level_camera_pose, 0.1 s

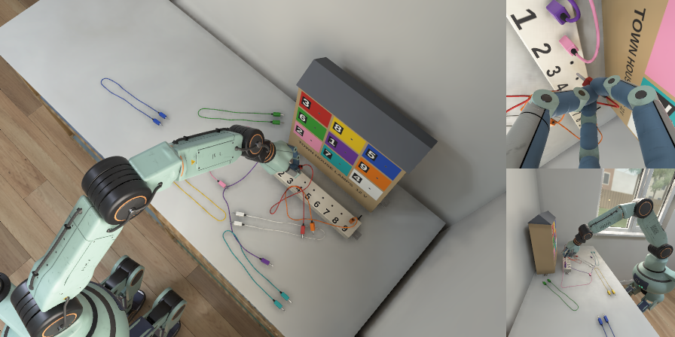R 132 1191 496, 57 82 8, 82 -57 3, 0, tips 0 1 142, 9 3 145, -9 3 145. Base. Camera 1284, 1 92 38, 100 -1 0
R533798374557582508582443503000t500500500i500500500m500500500 B500500500

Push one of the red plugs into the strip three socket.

R533803374556583506582444506006t500508495i479491487m520491487
